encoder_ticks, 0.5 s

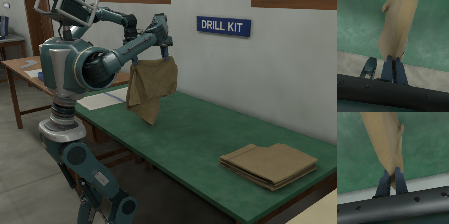R joints 111 6 -98 61 -74 90 54, 554 -4 1143, 12 1 -99, 0 100 1, 11. L joints 127 15 -100 105 120 -82 84, 360 -5 1150, 8 0 -100, -1 -100 0, 5. Torso joints 432. Base. Camera -520 -1491 1519, 55 76 -35, 80 -60 -4
3312,2111,933,2740,1203,3077,2667,11,3494,2217,907,3238,3417,1117,3007,5,432,0,0,2048

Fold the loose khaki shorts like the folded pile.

3312,2111,933,2739,1203,3077,2667,6,3495,2217,908,3238,3417,1116,3006,0,432,-12,-77,2048
